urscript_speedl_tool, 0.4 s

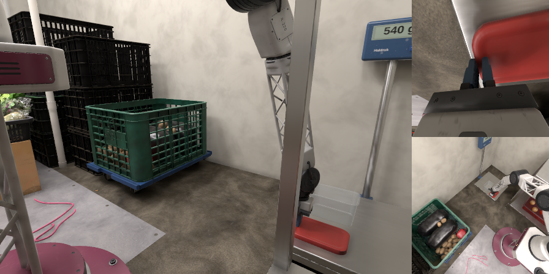R 337 538 745, 0 100 0, 80 0 -60, 11. Camera 643, 0 27 96, 100 1 0

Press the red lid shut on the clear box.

speedl(in_tool([0.000, 0.000, -0.035, 0.00, 0.00, 0.00]), a=5)
rq_move(255)
